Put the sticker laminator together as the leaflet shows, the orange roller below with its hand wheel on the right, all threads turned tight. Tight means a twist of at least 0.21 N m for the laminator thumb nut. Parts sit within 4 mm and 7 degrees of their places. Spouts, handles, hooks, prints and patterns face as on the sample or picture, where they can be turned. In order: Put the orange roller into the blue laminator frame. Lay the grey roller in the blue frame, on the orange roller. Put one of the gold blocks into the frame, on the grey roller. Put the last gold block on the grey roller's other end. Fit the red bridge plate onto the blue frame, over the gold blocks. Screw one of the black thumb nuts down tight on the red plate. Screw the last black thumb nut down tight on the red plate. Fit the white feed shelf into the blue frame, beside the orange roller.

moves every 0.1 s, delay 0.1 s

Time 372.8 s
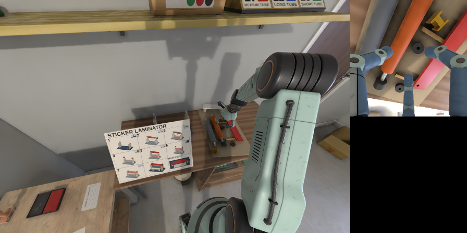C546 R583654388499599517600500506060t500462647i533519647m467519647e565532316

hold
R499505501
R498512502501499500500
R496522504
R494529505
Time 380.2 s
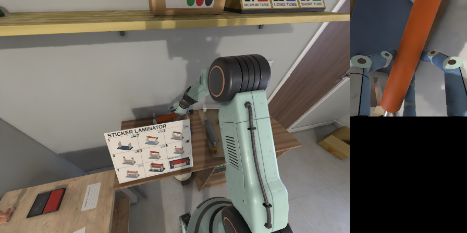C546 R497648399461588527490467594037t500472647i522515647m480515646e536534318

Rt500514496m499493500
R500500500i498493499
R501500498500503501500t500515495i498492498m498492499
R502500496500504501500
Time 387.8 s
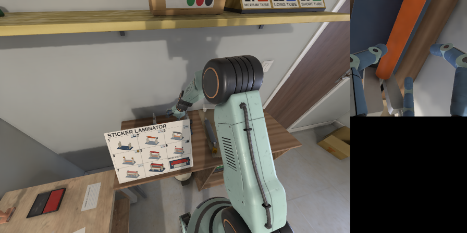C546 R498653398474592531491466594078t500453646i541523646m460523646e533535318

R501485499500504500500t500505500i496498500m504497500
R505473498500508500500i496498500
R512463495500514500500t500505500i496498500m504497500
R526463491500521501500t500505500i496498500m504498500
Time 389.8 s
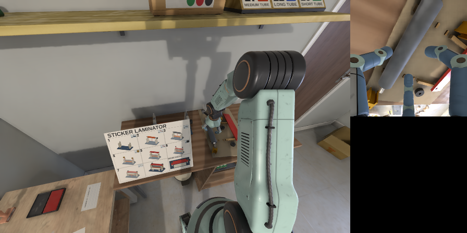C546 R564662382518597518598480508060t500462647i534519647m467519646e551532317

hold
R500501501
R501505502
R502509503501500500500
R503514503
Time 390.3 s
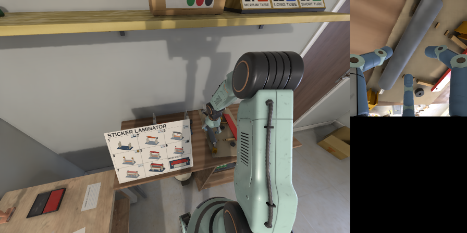C546 R565664382519597518598480508060t500462647i534519647m467519646e551533319

R503517503
R503515504
R502511503
R501506501
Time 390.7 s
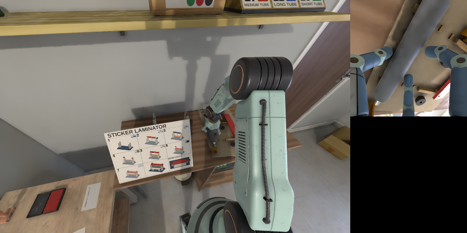C546 R566670384519596519598480508060t500462647i534519647m467519646e552537323

hold
hold
hold
Rt500506500i495497500m505497500
Rt500512500i489494500m510494500
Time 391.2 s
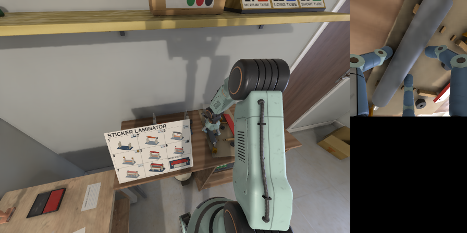C546 R566671384519596519598480508060t500462647i533519647m467519646e552538323

Rt500512500i489494500
Rt500502499i497498499m502499499
Rt500515493i482489491m517490492
Rt500528485i467480478m531481480
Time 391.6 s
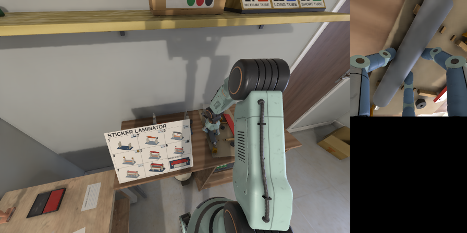C546 R566671384519596519598480508047t500467647i527516647m474516646e552538323

Rt500535481i462477472m537478474
Ri466478475m533479476
Rt500536481i466476475m533478476
hold
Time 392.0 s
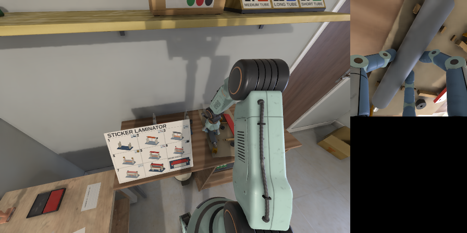C546 R566672384519596519598479508038t500470646i521515644m480514644e552538323

Rm532477477
hold
Ri467475475m531476476
R500498500
hold
Ri468474475
hold
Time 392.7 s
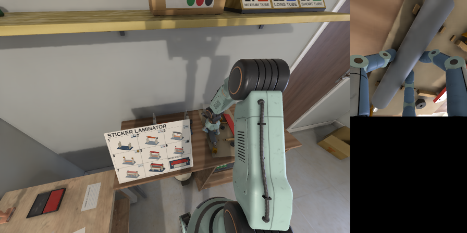C546 R566671384519596519598479508038t500469646i521514644m480514644e552538323

hold
R500493499i469474475m530476477
R499485499
R497473500501497501500
R494463500502493501500
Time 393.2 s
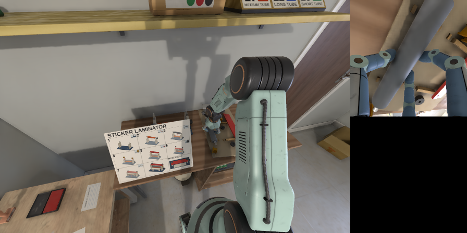C546 R566665384518596520598480510038t500469646i521514644m480513644e551534319

R485456501504487502500
R475454502506481502500i469474476m529476478
R470459504507477501500
R467465505507475500500
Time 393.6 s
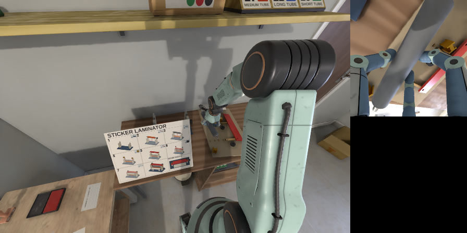C546 R556646385509595531592480533038t500469646i521514644m479513644e549523306

R465470506506475498500i470473477
R465474505505475497500
R464477506504475496500
R463479507503474495500i470473476m528475478
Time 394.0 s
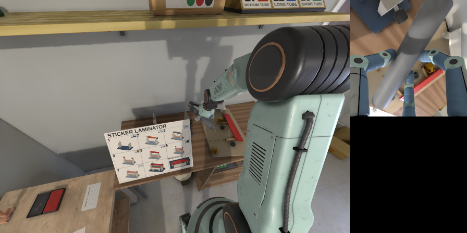C546 R540635388499592540573473563038t500469646i522514645m480513644e546518298

R462482507502474494500
R461484506501474494500
R461486507501475494500
R459488508500475495500t500537480i471473477m527475479
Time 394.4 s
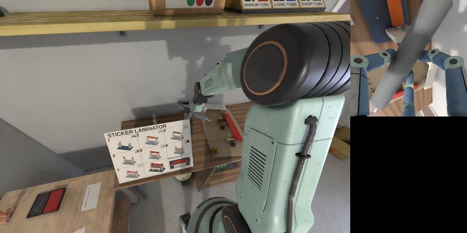C546 R523628391492591541540466585038t500469646i522513645m479513644e542518297

R456492509499474496500
R454496509498475496500
R453504509498476497500
R454514509499478499500
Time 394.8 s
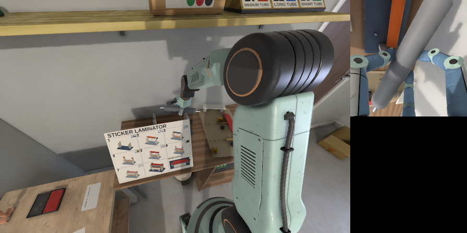C546 R503627394483593534503467594038t500469646i522513645m479513644e536522302

R465524507499483500500i472473477m526475480
R480529504499488500500
R492524501500493500500
R498516500
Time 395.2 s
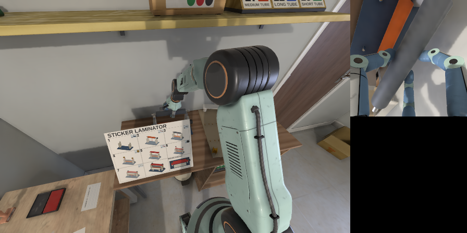C546 R492638396478593529484468593038t500468646i522513645m479513644e531529311

hold
R501502499i473472478m525475481
hold
hold
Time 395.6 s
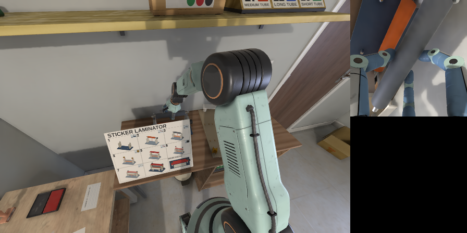C546 R492640396477593529484467593038t500468646i522513645m479512644e531530312

R500499500500499500500
hold
R501502500499500501500t500538479m524474481
R501507501499500502500
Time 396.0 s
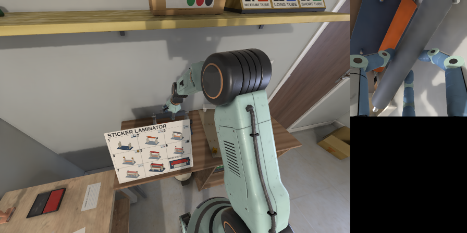C546 R492641396477593528484468593038t500468646i522513645m479512644e531530312

R501515501499500502500
R501522500
R501526500i474472479m523475482
R500524500
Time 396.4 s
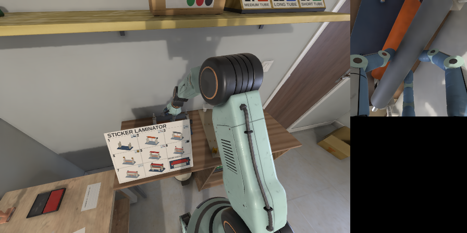C546 R492650397475593527484468594038t500468646i522512645m479512644e530534317

R500518500
R500512499
R501506500
hold
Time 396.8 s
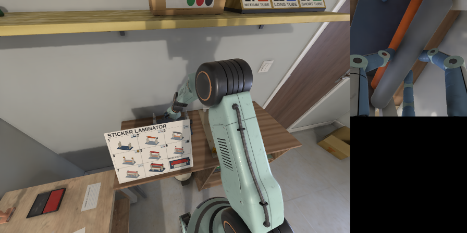C546 R492656397475593528484468593038t500468646i522512645m479512644e529537319

R500499500i475472479m522475482
R500499499
hold
R500500500t500521492i485486491m514488493
Rt500501500i499500500m501500500
Rt500498500i502501500m498501500
Rt500496500i503501500m496501500
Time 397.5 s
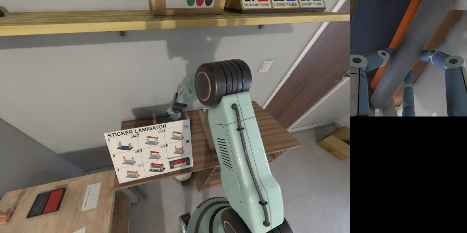C546 R492657397475593528485468593041t500466646i523513645m478513645e529538320

Rt500493499i509505500m490505500
Rt500493500i511506501m488506502
Rt500497500i508505501m491505501
Rt500501501m496503501
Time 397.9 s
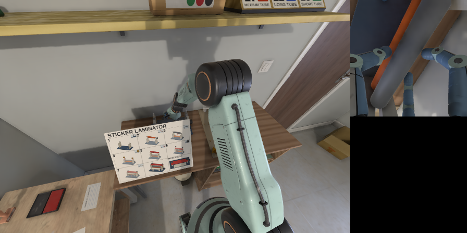C546 R492657397475593528485468594060t500458646i532518646m468518646e529538320

hold
hold
Rt500501500
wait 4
R500501500
hold
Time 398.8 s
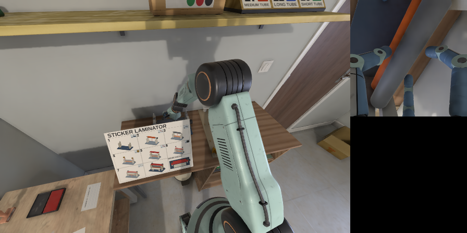C546 R492657397475593527485468594062t500460647i534520646m466520646e529538320

hold
hold
R501494499t500511500i491495501m509495501
R502486498t500509498i490494498m510494498
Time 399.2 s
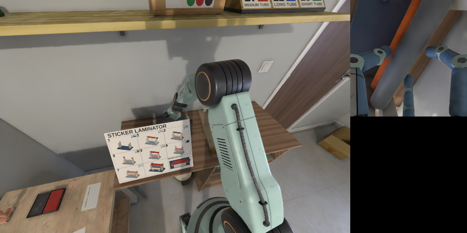C546 R492656396475593527485468594059t500463647i533519647m467519646e529537319

R505474497t500504500i497498500m503498500
R510464497t500504499i497498499m503498499
R521458496500499499500t500506499i494497499m506497499
R532459496500498498500t500507498i492495498m508496498
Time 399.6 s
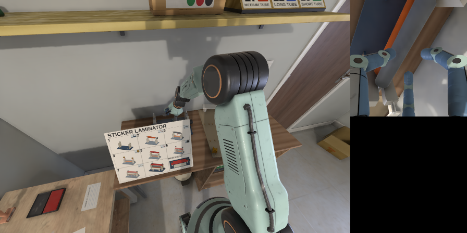C546 R497642395475593528484468593043t500470646i525515646m475515646e534529312

R542464497500498498500t500504499i495497499m505497499
R548471496501497497500t500516494i481489491m519489491
R551480491501495495500t500498502i504503502m496502502
R553488486501493494500
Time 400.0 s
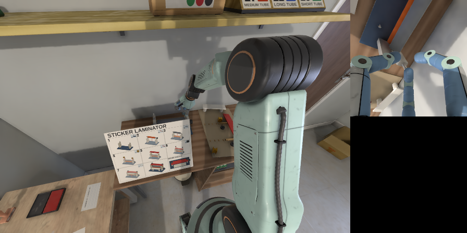C546 R517628393478593528478467592016t500481643i513507641m487507641e542521303

R552496480501491492500i512507505
R550502474502490490500
R544508467502487488500
R538514460502484486500
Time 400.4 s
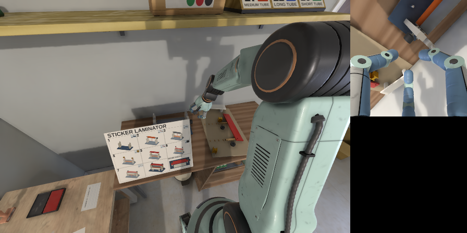C546 R539629382486595528459468585040t500472647i524514646m476514646e548516294

R530519457502482484500
R524522454501480482500
R517524455500478481500
R512527455499477481500
